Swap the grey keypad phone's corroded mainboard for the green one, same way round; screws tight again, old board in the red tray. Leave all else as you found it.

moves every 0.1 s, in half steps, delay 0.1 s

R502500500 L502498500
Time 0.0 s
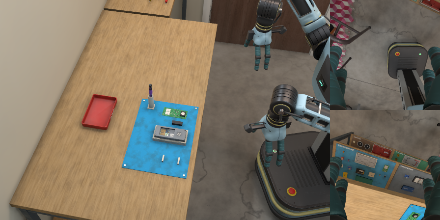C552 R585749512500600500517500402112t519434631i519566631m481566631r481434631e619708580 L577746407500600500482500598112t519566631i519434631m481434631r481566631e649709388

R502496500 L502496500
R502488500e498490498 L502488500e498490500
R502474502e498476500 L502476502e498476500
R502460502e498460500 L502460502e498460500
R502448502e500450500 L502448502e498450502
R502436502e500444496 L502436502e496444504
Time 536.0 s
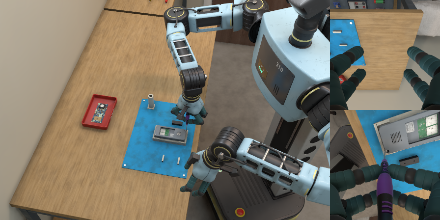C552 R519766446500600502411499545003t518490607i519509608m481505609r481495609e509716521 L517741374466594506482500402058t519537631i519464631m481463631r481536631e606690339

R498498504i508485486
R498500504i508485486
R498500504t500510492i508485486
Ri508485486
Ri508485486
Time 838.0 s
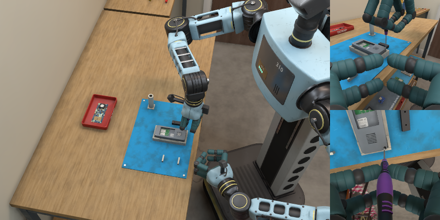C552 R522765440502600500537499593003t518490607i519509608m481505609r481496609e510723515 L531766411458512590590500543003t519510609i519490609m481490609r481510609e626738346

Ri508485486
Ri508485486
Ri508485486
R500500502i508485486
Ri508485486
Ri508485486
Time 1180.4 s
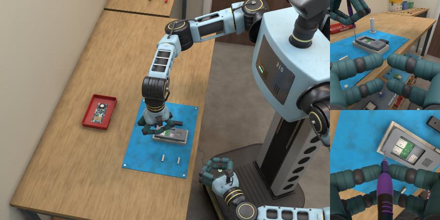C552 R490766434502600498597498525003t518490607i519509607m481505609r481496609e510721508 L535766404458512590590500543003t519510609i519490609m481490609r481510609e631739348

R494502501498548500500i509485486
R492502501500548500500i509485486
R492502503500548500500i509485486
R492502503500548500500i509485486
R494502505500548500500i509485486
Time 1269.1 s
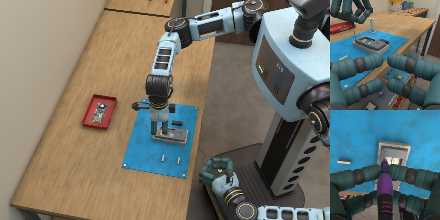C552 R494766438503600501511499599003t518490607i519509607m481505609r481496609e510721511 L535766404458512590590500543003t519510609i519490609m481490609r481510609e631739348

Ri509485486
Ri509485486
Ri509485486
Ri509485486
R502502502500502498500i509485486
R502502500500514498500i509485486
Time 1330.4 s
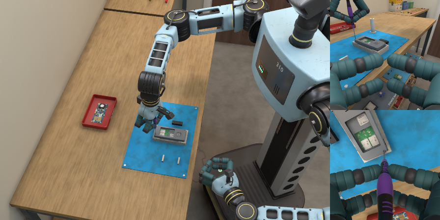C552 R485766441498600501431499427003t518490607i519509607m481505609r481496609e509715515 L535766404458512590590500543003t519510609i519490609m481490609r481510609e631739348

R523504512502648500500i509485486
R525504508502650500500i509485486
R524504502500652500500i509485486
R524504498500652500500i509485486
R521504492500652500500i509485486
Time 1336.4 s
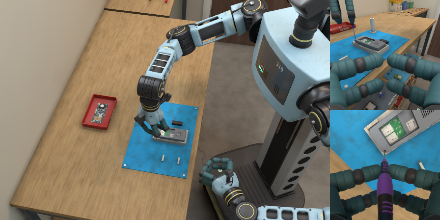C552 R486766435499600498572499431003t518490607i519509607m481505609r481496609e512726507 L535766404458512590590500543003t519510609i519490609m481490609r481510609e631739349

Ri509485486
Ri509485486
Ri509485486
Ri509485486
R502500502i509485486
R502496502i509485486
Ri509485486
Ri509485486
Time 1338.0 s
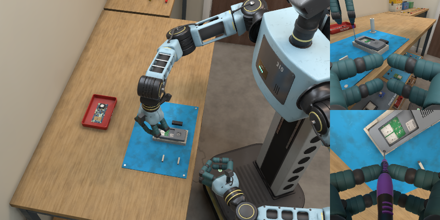C552 R486766435499600498572499431003t518490607i519509607m481505609r481496609e512726507 L535766404458512590590500543003t519510609i519490609m481490609r481510609e631739349

R498504504498520500500i509485486
R495504510498562500500i509485486
R493504517500604500500i509485486
R494504523500630500500i509485486
R496506520500622500500i509485486
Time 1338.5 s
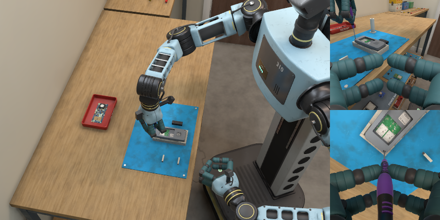C552 R485766436498600498536499407003t518490607i519509607m481505609r481496609e512728507 L535766404458512590590500543003t519510609i519490609m481490609r481510609e631739349

R497504514500584500500i509485486
Ri509485486
R500504504i509485486
Ri509485486
Ri509485486
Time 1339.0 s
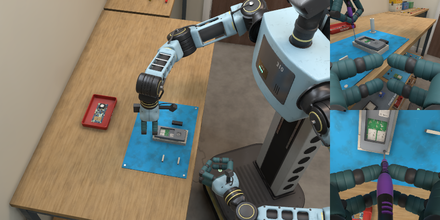C552 R484766438498600499501499400003t518490607i519509607m481505609r481496609e513729508 L535766404458512590590500543003t519510609i519490609m481490609r481510609e631739349

Ri509485486
R502498502i509485486
R502490502i509485486
R500482502i509485486
R498478502i509485486
R500482504i509485486
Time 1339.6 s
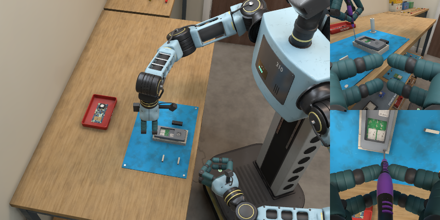C552 R484764438498600499500499400003t518490607i519509607m481505609r481496609e513728508 L534766404458512590590500543003t519510609i519490609m481490609r481510609e631739349

Ri509485486
Ri509485486
R500498502i509485486
Ri509485486
Ri509485486
R502498498500480502500i509485486
R505498490500438500500i509485486
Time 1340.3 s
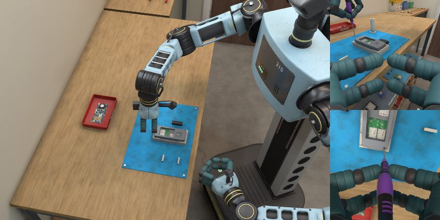C552 R484763438498600499501499400003t518490607i519509607m481505609r481496609e512728508 L534766404458512590590500543003t519510609i519490609m481490609r481510609e632739348

R509498483498396500500i509485486
R512498481498368500500i509485486
R515500483498358500500i509485486
R517498486500356500500i509485486
R519498490500356500500i509485486
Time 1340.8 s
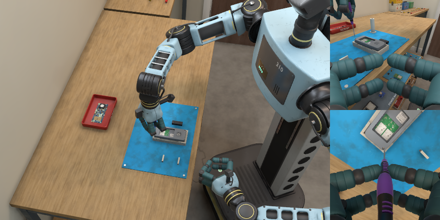C552 R485763434499600497568499427003t518490607i519509607m481505609r481496609e511724507 L534766404458512590590500543003t519510609i519490609m481490609r481510609e632739348

R524498494500356500500i509485486
R522498498498376500500i509485486
R514500501498418500500i509485486
Ri509485486
R502498502500486500500i509485486
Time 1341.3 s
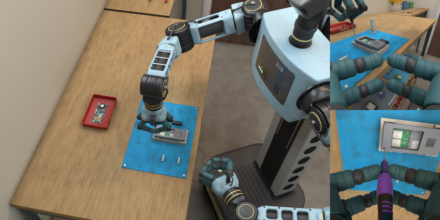C552 R489763433501600497600499501003t518490607i519509607m481505609r481496609e511722507 L534766404458512590590500543003t519510609i519490609m481490609r481510609e632739348

R502498502i509485486
Ri509485486
Ri509485486
R502504504i509485486
R501512506i509485486
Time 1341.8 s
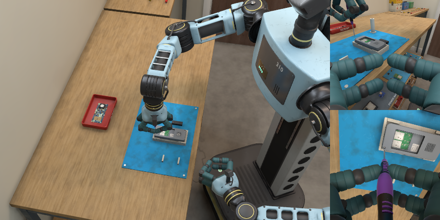C552 R489763433501600497600499505003t518490607i519509607m481505609r481496609e511722507 L534766404458512590590500543003t519510609i519490609m481490609r481510609e632739348

R501514506i509485486
R500512504i509485486
R502508504i509485486
R502506502i509485486
R502508502i509485486
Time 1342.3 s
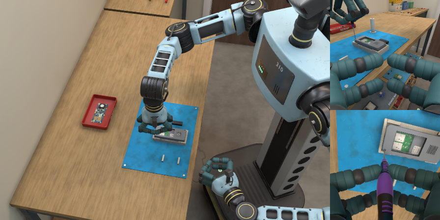C552 R489766433501600497600499505003t518490607i519509607m481505609r481496609e511723507 L534766404458512590590500543003t519510609i519490609m481490609r481510609e632739348

R500508502i509485486
Ri509485486
Ri509485486
Ri509485486
Ri509485486
Ri509485486
Ri509485486
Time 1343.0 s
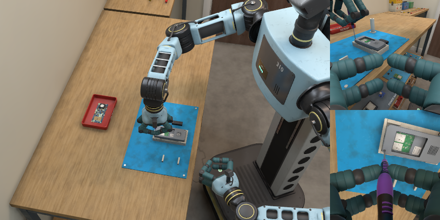C552 R489766433501600497600499505003t518490607i519509607m481505609r481496609e511723507 L535766404458512590590500543003t519510609i519490609m481490609r481510609e631739349

Ri509485486
R500498504i509485486
R500496504i509485486e502508498
Ri509485486e502508498
R502498502i509485486
R502502502i509485486
R502506502i509485486
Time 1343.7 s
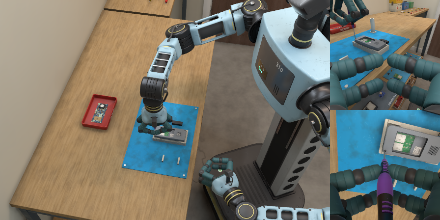C552 R489766433501600497600499505003t518490607i519509607m481505609r481496609e511724507 L534766404458512590590500543003t519510609i519490609m481490609r481510609e632739348

Ri509485486
Ri509485486
Ri509485486
Ri509485486
Ri509485486
Ri509485486
R502500504i509485486
R502496504i509485486
Ri509485486
Ri509485486
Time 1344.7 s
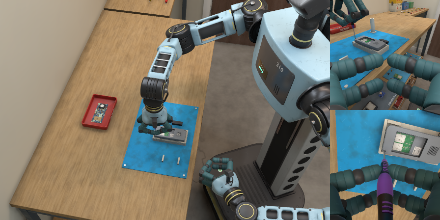C552 R489766433501600497600499505003t518490607i519509607m481505609r481496609e511724507 L534766404458512590590500543003t519510609i519490609m481490609r481510609e631739348

R502500502i509485486
R502504502i509485486
R502506502i509485486
Ri509485486
Ri509485486
Ri509485486
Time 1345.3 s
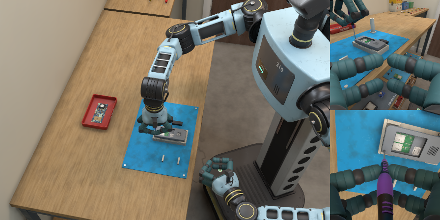C552 R489766433501600497600499505003t518490607i519509607m481505609r481496609e511724507 L535766404458512590590500543003t519510609i519490609m481490609r481510609e632739348

Ri509485486
Ri509485486
R498504502500518500500i509485486
R490504505500560500500i509485486
R484504505500602500500i509485486
R481504510500630500500i509485486
R483504510500622500500i509485486
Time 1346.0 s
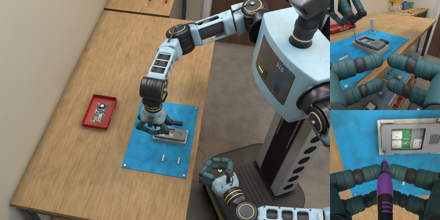C552 R487766434500600498593499463003t518490607i519509607m481505609r481496609e512725507 L535766404458512590590500543003t519510609i519490609m481490609r481510609e631739348

R489504509498584500500i509485486
Ri509485486
Ri509485486
Ri509485486
Ri509485486
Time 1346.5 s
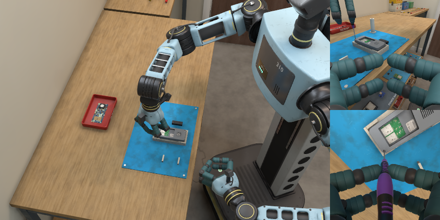C552 R486766435499600497573499432003t518490607i519509607m481505609r481496609e512726507 L535766404458512590590500543003t519510609i519490609m481490609r481510609e631739348

Ri509485486
R500498502i509485486
R500490502i509485486
R500482502i509485486
R500478500i509485486
R502482500i509485486
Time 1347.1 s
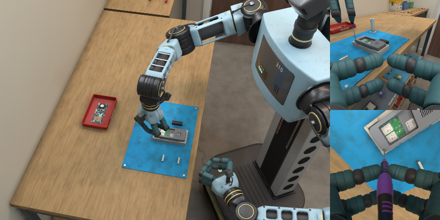C552 R485764434499600497573499432003t518490607i519509607m481505609r481496609e512725507 L534766404458512590590500543003t519510609i519490609m481490609r481510609e632739348

Ri509485486
Ri509485486
R500498502i509485486
R500498504i509485486
Ri509485486
R501494510500492500500i509485486
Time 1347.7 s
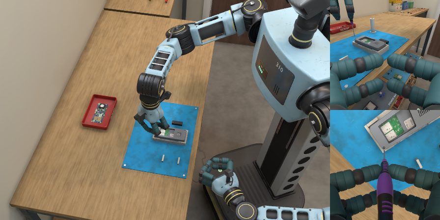C552 R485763434499600497573499432003t518490607i519509607m481505609r481496609e511725507 L534766404458512590590500543003t519510609i519490609m481490609r481510609e632739348

R502486520500476500500i509485486e493486517
R503476536500452500500i509485486e489476535
R503464556500428500500i509485486e485462556
R505454574500406500500i509485486e486456573
R506448588500388500500i509485486e489450583
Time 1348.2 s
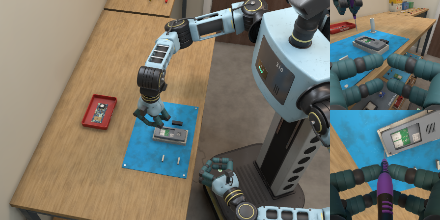C552 R486758441499600497592499460003t518490607i519509607m481505609r481496609e509720515 L534766404458512590590500543003t519510609i519490609m481490609r481510609e632739348

R507450600502376498500i509485486e496446595
R506462612502370498500i509485486e505460600
R504478616502374498500i509485486e513474599
R504494612502384498500i509485486
R503502598502404498500i509485486
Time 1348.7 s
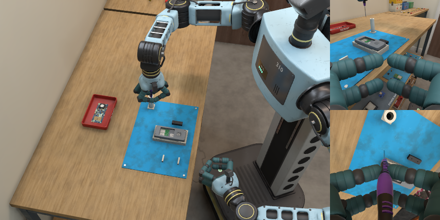C552 R486752462502600498590500543003t518490607i519509607m481505609r481496609e510713534 L534766404458512590590500543003t519510609i519490609m481490609r481510609e632739348

R503506578502426498500i509485486
R503506554500450498500i509485486
R503504530500472500500i509485486
Ri509485486
R500500504502496500500i509485486
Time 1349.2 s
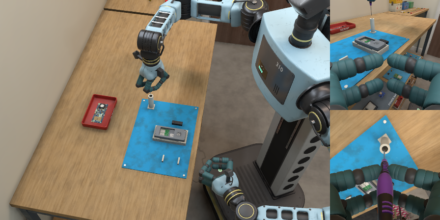C552 R486753473503600498569499572003t518490607i519509607m481505609r481496609e513713543 L534766404458512590590500543003t519510609i519490609m481490609r481510609e631739348

Ri509485486
R502498502i509485486
R502500502i509485486
R504510502i509485486
R504524500i509485486
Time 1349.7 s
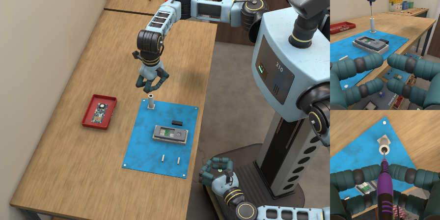C552 R486753473503600499569498572003t518490607i519509607m481505609r481496609e513713543 L534766404458512590590500543003t519510609i519490609m481490609r481510609e631739348

R504542500i509485486
R504554500i509485486
R502556502i509485486
R502552502i509485486
R502536502i509485486
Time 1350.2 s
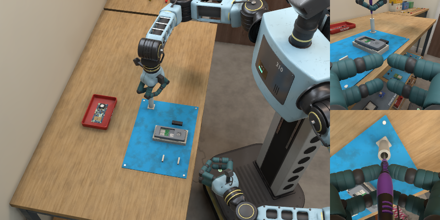C552 R487763473503600500569498572003t518490607i519509607m481505609r481496609e514717544 L534766404458512590590500543003t519510609i519490609m481490609r481510609e631739348

Ri509485486
Ri509485486
Ri509485486
Ri509485486
Ri509485486
Ri509485486
Ri509485486
R502500500i509485486
R502502500i509485486
R502504500i509485486
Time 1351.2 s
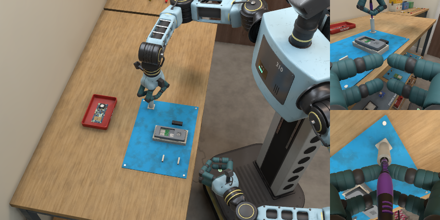C552 R487765473503600499569498572003t518490607i519509607m481505609r481496609e514718544 L534766404458512590590500543003t519510609i519490609m481490609r481510609e632739348

R502508502i509485486
R502510502i509485486
R502514502i509485486
R502516502i509485486
R502516500i509485486
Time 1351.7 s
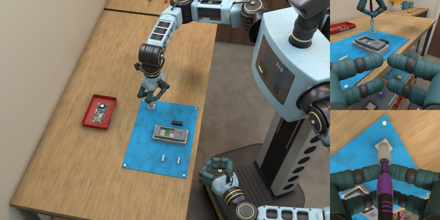C552 R487768473503600499569498572003t518490607i519509607m481505609r481496609e514719544 L534766404458512590590500543003t519510609i519490609m481490609r481510609e631739348

R502514500i509485486
Ri509485486
R500504502i509485486
Ri509485486
Ri509485486
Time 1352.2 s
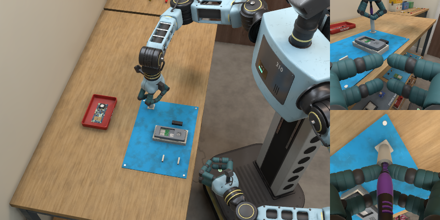C552 R487770472503600499569498572003t518490607i519509607m481505609r481496609e514719544 L534766404458512590590500543003t519510609i519490609m481490609r481510609e631739348

Ri509485486
Rt499508494i507487489m500485487r500515487
Rt500503498i502495497m500494496r500506496
Rt500499500i500501500m500501500r500499500
Rt500497500i500503500m500503500r500497500
Rt500496499i500504499m500505499r500495499
Rt500489500i500511500m500513499r500486499
Rt500490501
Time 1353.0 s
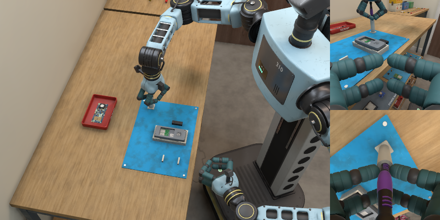C552 R487770473503600499569498572015t518484607i519515608m481511609r481489609e514719544 L534766404458512590590500543003t519510609i519490609m481490609r481510609e631739348

Rt500495502i500506501m500509500
hold
hold
Rm500501500
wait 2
R487488515 L507480493t500511499i500489500m500489500r500510500e508494499
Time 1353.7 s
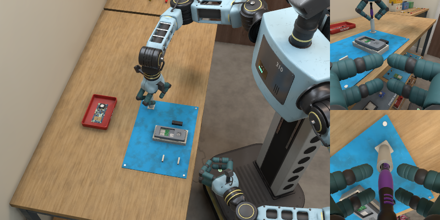C552 R487770473503600499569498572026t518479609i519521609m481520609r481479609e514719544 L534766404458512590590500543003t519510609i519490609m481490609r481510609e631739348

R471474533500500502500 L513460485t500516501i500483502m500483502r500516502e516488499
R449456555500500504500 L516442478e524482498
R434440568501500506500t500495501i500505501m500505501r500495501 L518434476e526484500
R428418575t500484510i500517512m500518512r500482512 L520430476e526486502
R428398573t500484515i500516515m500517515r500483515 L520430474e525494506
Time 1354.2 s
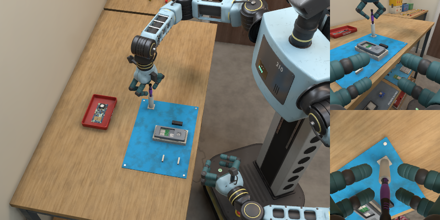C552 R477761482501600499569500572037t518473613i519526612m481526612r481474612e516715548 L537756400457512590590500543035t519526610i519474611m481474611r481525611e636736348

R434384568502500502500t500489512 L518436476e521506512
R439382562t500493507i500508507m500508507r500492507 L516446480e515514515
R452398550 L511464487e509514511
R463420537i500503502e493460491 Le503512508
R480452522
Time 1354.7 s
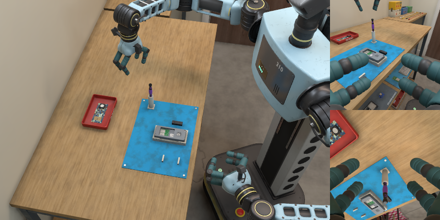C552 R465740494500600500569500572066t518459626i519541625m481541625r481459625e515706548 L540746396458512590590500543036t519526610i519474611m481474611r481526611e640737350

R491474511 L502496500
L502498500500500500500
hold
hold
hold
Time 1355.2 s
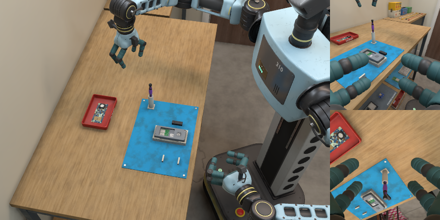C552 R464737495500600500569500572066t519459626i519541625m481541626r481459625e515704548 L540746396458512590590500543036t519526610i519474611m481474611r481526611e640737350

hold
hold
hold
L502498500
hold
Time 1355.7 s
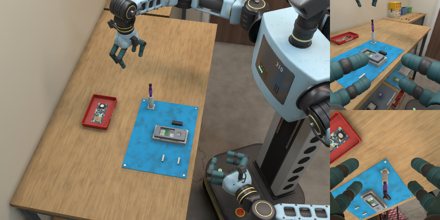C552 R464737495500600500569500572066t519459626i519541625m481541626r481459625e515704548 L540746396458512590590500543036t519526610i519474611m481474611r481526611e640737350

hold
hold
hold
hold
hold
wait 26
done
